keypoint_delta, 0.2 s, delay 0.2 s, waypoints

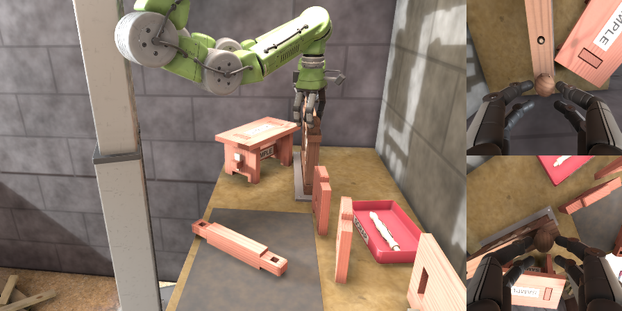R 210 300 964, 0 100 0, -54 0 -84, 34, tips 19 -25 146, 18 25 147, -18 25 147, -18 -24 147. L 267 300 1240, 0 100 0, -97 0 24, 35, tips 18 26 147, 18 -25 147, -18 -25 147, -18 25 146. Base. Camera 534, -1 39 92, 100 2 0

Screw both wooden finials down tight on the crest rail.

R498499489465500513533500487t500500500i500500500m500500500r500500500 L490499499506500469492501534t500499499i500500500m500500500r500499500 B500500500
